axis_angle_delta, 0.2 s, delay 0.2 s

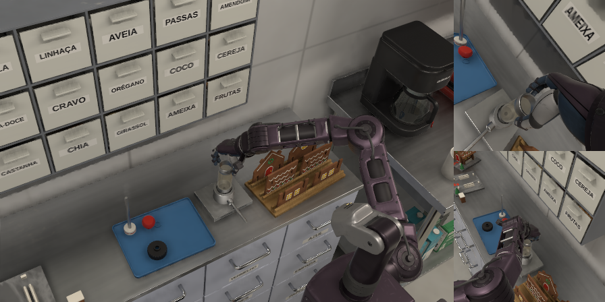R 596 -65 159, 0 -1 -100, 97 26 0, 51, tips 12 7 104, 20 71 105, 5 71 106, -9 34 53, -18 33 49. Base. Camera -207 556 1322, 54 -42 -73, -56 -83 6

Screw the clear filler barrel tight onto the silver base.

position: 0.1 -0.1 0.0; rotation: 0.00 0.01 1.00 43.2; gripper: 5.0; thumb: 0.0 0.0 0.0; index: 0.0 0.0 0.0; middle: 0.0 0.0 0.0; ring: 0.0 0.0 0.2; little: 0.0 0.0 0.1
base: 0.0 0.0 0.0
